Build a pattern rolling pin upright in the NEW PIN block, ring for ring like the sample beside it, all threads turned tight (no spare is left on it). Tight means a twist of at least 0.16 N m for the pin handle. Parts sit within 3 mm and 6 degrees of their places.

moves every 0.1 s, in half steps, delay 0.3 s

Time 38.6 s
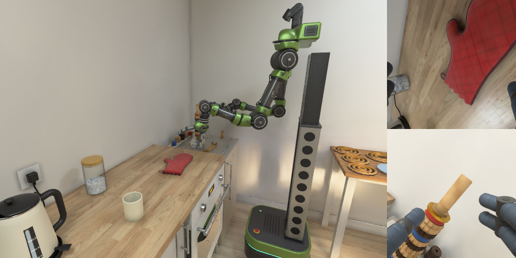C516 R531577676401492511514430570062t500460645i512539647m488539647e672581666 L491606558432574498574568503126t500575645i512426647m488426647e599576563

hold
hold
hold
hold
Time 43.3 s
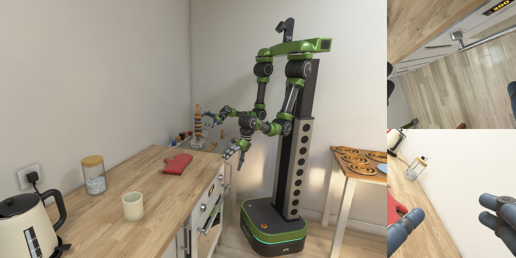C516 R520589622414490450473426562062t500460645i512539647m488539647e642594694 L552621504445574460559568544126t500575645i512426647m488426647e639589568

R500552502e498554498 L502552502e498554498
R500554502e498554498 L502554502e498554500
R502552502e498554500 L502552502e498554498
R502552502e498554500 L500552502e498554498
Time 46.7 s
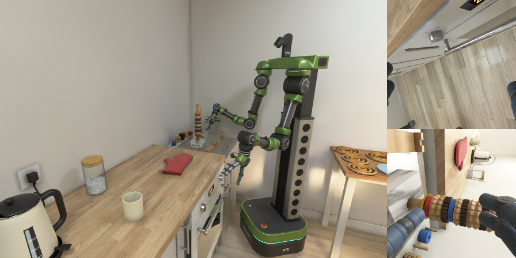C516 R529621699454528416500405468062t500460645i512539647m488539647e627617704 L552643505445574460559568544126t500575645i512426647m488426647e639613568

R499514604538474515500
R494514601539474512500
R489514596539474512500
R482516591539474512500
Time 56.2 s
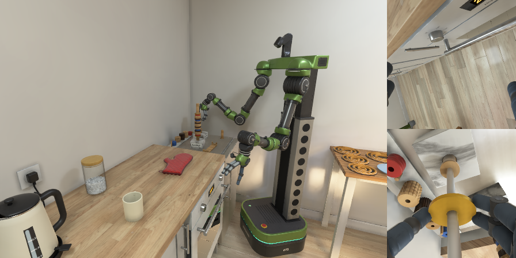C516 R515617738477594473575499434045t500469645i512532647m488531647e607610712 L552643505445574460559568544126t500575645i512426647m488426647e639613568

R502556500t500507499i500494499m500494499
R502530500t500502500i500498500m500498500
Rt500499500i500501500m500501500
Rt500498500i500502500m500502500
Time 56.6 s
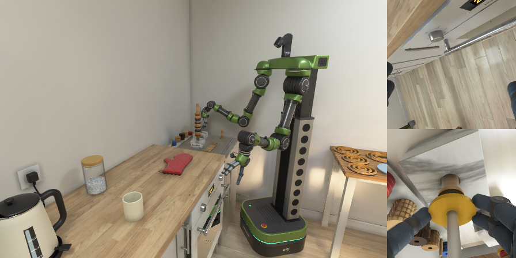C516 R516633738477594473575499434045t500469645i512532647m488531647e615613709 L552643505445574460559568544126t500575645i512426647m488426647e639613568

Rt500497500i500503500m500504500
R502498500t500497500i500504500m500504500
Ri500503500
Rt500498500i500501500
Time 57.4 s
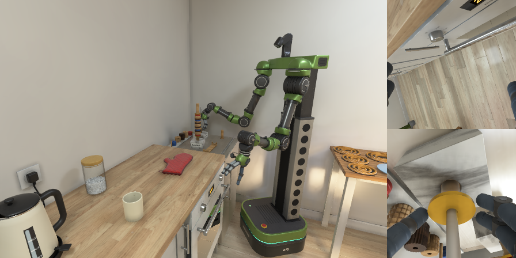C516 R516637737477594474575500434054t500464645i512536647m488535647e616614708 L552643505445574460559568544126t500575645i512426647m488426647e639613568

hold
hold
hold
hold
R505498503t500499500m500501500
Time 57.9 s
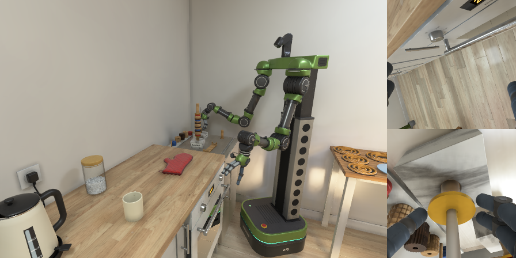C516 R516637737477594474575500434055t500463645i512536647m488536647e616614708 L552643505445574460559568544126t500575645i512426647m488426647e639613568

R516494517t500497500i500503500m500503500
R528486537t500501500i500499500m500500499
R523470561498500502500t500501500i500499500m500499500
R504458579
R464468581496500503500
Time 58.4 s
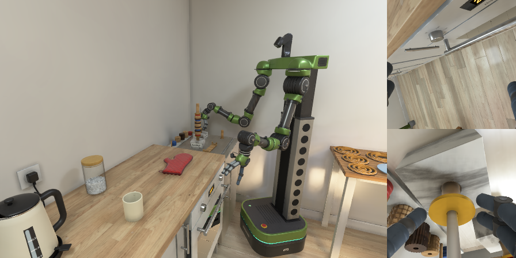C516 R517637739477594474575500434058t500462645i512537647m488537647e617614708 L552643505445574460559568544126t500575645i512426647m488426647e639613568

R430490576496500503500
R405522556496500503500
R398544539
R399560523499500504500
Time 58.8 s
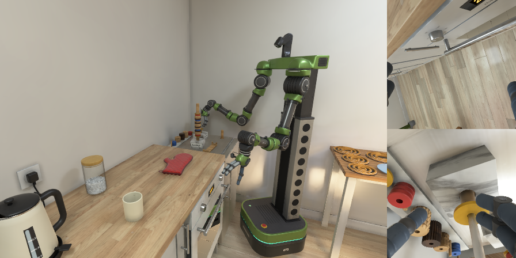C516 R517632749476593473575500434055t500463645i512536647m488536647e614612713 L552643505445574460559568544126t500575645i512426647m488426647e639613568

R406566511499500504500
R425560503499500504500
R445548499
R469528498
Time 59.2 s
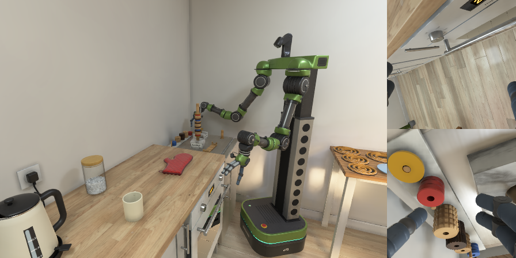C516 R498639758475592470575499434055t500463645i512536647m488535647e601604720 L552643505445574460559568544126t500575645i512426647m488426647e639613568

R487514498500502502500
hold
R502500498
hold
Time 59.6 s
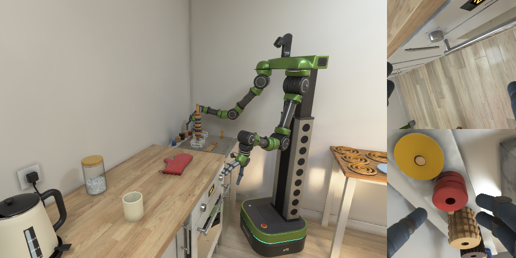C516 R489647758474592470575500434055t500463645i512536647m488535647e594599723 L552643505445574460559568544126t500575645i512426647m488426647e639613568

hold
R502510498
R502522498t500504500i500496500m500496500
R502528498t500512500i500488500m500488500
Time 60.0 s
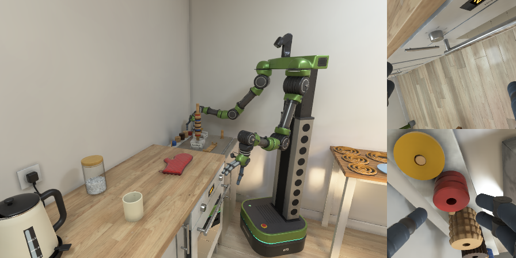C516 R489647758473591470575500434055t500463645i512536647m488535647e594599723 L552643505445574460559568544126t500575645i512426647m488426647e639613568

R502528498t500512500i500488500m500488500
R502518500t500502500i500499500m500499500
Rt500502499i500498499m500499499
Rt500506498i500496498m500495498
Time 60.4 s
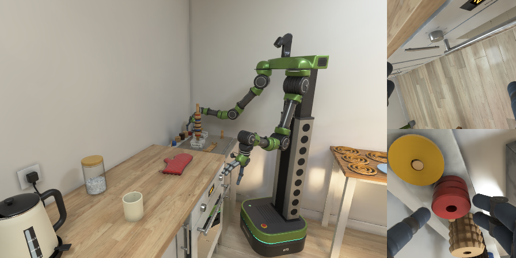C516 R489651758473591470575500434043t500470646i512530647m488529647e594599723 L552643505445574460559568544126t500575645i512426647m488426647e639613568

R502494500t500505499i500496499m500495499
R502470500t500505499i500496499m500495499
R502440500t500506498i500496499m500494498
R506404499t500507498i500495499m500493498
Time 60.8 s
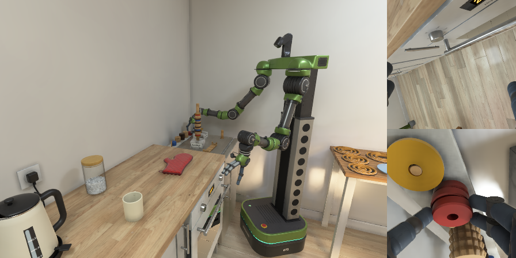C516 R489653758473591470575500434038t500472645i512527646m488528646e594599723 L552643505445574460559568544126t500575645i512426647m488426647e639613568

R513378495
R523364493t500508498i500494499m500491499
R531360494
R535360493
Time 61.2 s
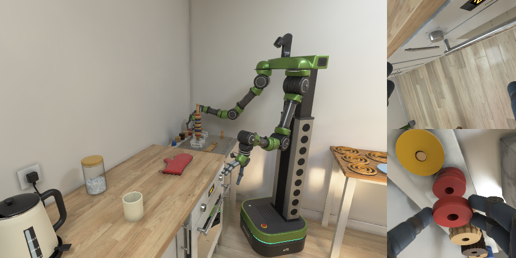C516 R489645758473591470575500433038t500472645i512527646m488528646e594599722 L552643505445574460559568543126t500575645i512426647m488426647e639613568

R538360494
R537360492500498498500
R539360492
R542360487
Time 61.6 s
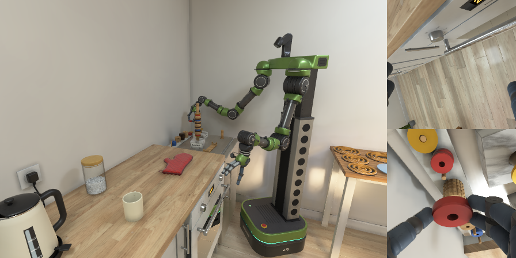C516 R493619757473591470575501433037t500473645i512526646m488527647e594599723 L552643505445574460559568544126t500575645i512426647m488426647e639613568

R547364482502500498500
R553370469
R560382453
R566412431
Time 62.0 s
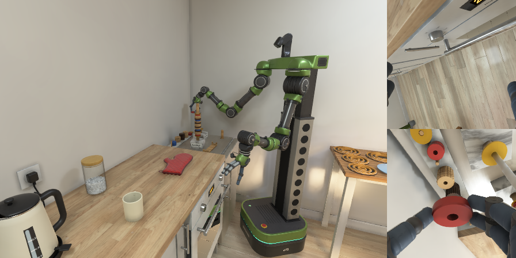C516 R500596755473592470575500434037t500473645i512526646m488527647e590595725 L552643505445574460559568544126t500575645i512426647m488426647e639613568

R567448417
R553490422
R539520439500498498500
R521526465
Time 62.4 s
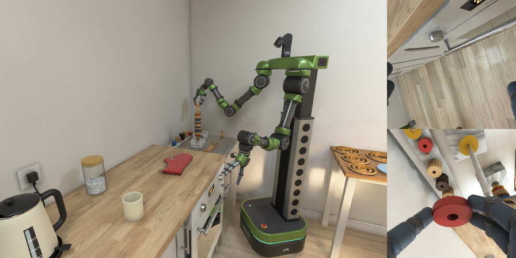C516 R509578747473592471575501433037t500473645i512526646m488527647e587592726 L552643505445574460559568543126t500575645i512426647m488426647e639613568

hold
R503506495500500498500
R502500500
hold
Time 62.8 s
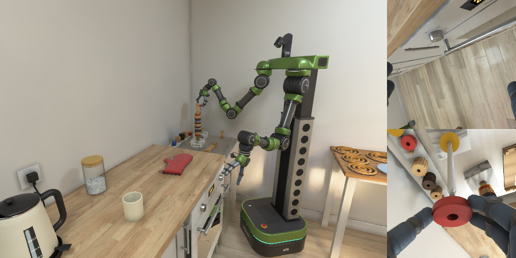C516 R516580737474592471575501434037t500473645i512526646m488527647e590597721 L552643505445574460559568544126t500575645i512426647m488426647e639613568

hold
R505508503496500501500
R505518505494500501500
R506528507
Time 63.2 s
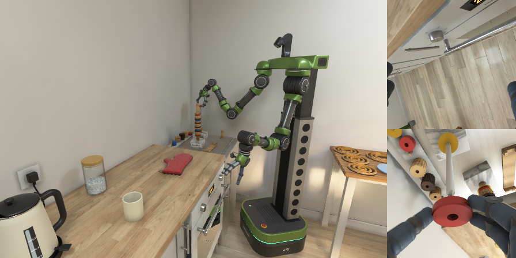C516 R516581737475592471575500434037t500473645i512526646m488527647e591598720 L552643505445574460559568544126t500575645i512426647m488426647e639613568

R505530503
R504536501
R502542500
R502564500
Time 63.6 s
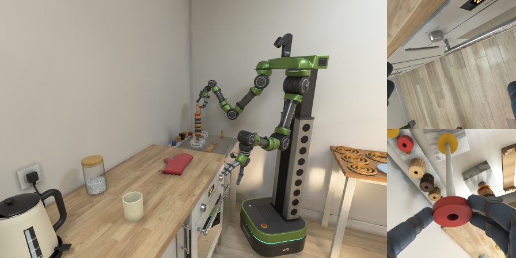C516 R516584738474592469575498434037t500473645i512526646m488527647e592599720 L552643505445574460559568544126t500575645i512426647m488426647e639613568

R502590500
R504614499
R502626500
R502630500
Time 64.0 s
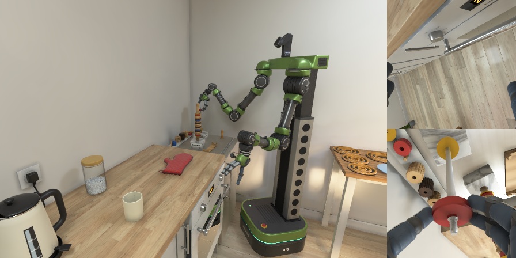C516 R516590738474592469575498434037t500473645i512526646m488527647e597602719 L552643505445574460559568544126t500575645i512426647m488426647e639613568

R502630500
R504624499
R504612499
R502588500
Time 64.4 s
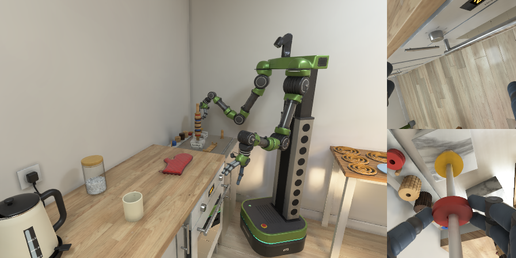C516 R516613738475592469575498434037t500473645i512526646m488527647e607609714 L552643505445574460559568544126t500575645i512426647m488426647e639613568

R502560500t500506499i500496499m500493498
R502532500t500502500i500499500m500498500
R502514500t500499500i500501500m500501500
R502504500t500498500i500502500m500502500
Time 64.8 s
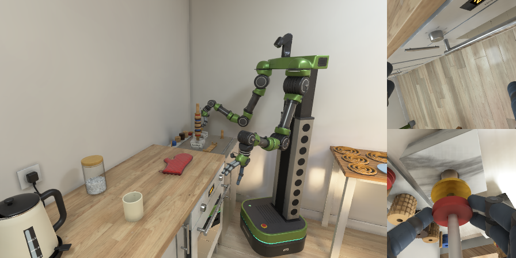C516 R516631738475592469575498434037t500473645i512526646m488527647e615613710 L552643505445574460559568544126t500575645i512426647m488426647e639613568

Rt500497500i500503500m500503500
Rt500497500i500504500m500503500
Rm500503500
hold
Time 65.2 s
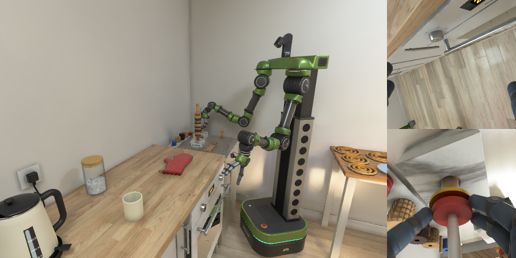C516 R516634738475592469575498434040t500471645i512527646m488529647e616613709 L552643505445574460559568544126t500575645i512426647m488426647e639613568

Rt500499500i500502500
Rt500499500
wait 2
R519494521t500492501i500507501m500507500
R533486542
R525468572i500506500
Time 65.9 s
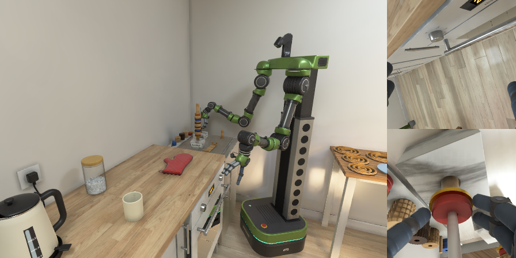C516 R516634738474592469575498434047t500467645i512532646m488532647e616613709 L552643505445574460559568544126t500575645i512426647m488426647e639613568

R498452588
R456436585
R425432564
R402430528
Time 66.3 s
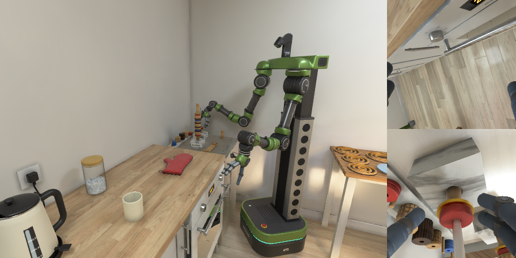C516 R519632746474591469575499434061t500460646i512538647m488538647e617613711 L552643505445574460559568544126t500575645i512426647m488426647e639613568

R392432493
R393442455500500502500
R400452429
R409470406
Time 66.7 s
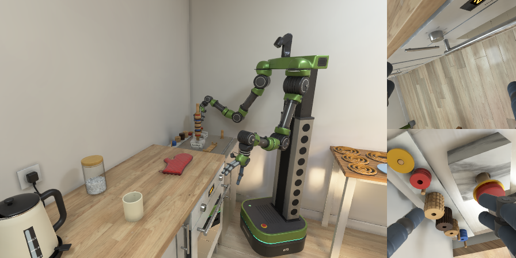C516 R509622755475591468575498434062t500460646i512539646m488539647e604606720 L552643505445574460559568543126t500575645i512426647m488426647e639613568

R417484395
R425502385502500502500
R433518383
R439536384
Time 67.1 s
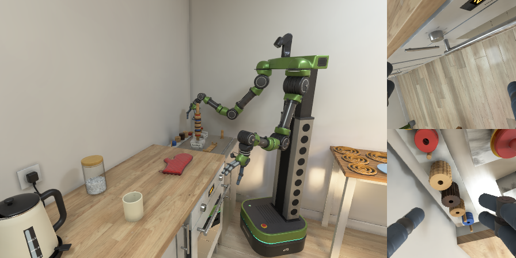C516 R490614744474591468575498434062t500460646i512539646m488539647e591598720 L552643505445574460559568544126t500575645i512426647m488426647e639613568

R441552392
R441568402
R440584416500502502500
R442598434
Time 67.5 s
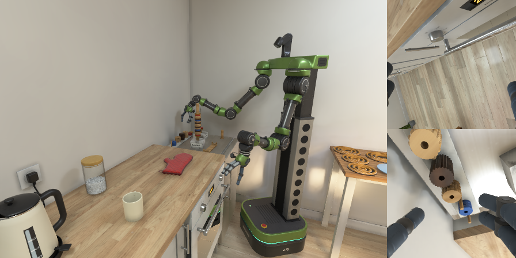C516 R479616727474592469575499434062t500460646i512539646m488539647e585596711 L552643505445574460559568544126t500575645i512426647m488426647e639613568

R443602452
R455592470
R468572482
R484542493500500502500
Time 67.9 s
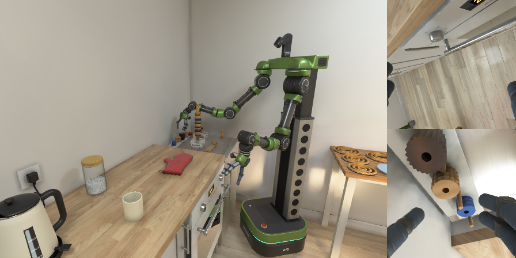C516 R469630712474592470575499434062t500460646i512539646m488539647e581593705 L552643505445574460559568544126t500575645i512426647m488426647e639613568

R493518497
hold
hold
hold
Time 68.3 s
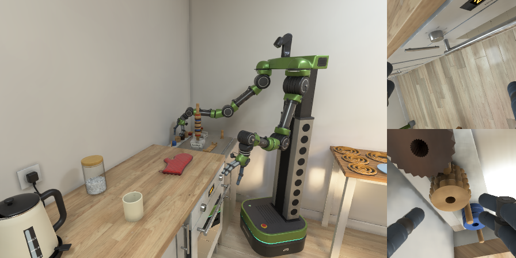C516 R461644708473592470575500434062t500460646i512539646m488539647e576588703 L552643505445574460559568544126t500575645i512426647m488426647e639613568

hold
hold
R502498502
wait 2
R502514502
R502532502
R502546500
R500544500
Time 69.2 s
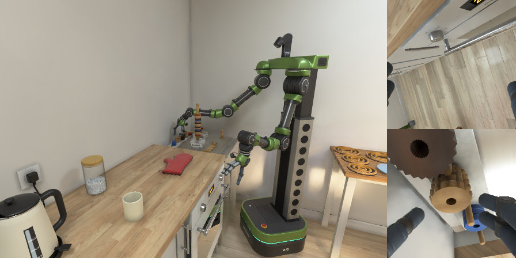C516 R461644708473592470575500434062t500460646i512539646m488539647e576588703 L552643505445574460559568544126t500575645i512426647m488426647e639613568

R502528500
hold
hold
R504500499t500504500i500496501m500496500
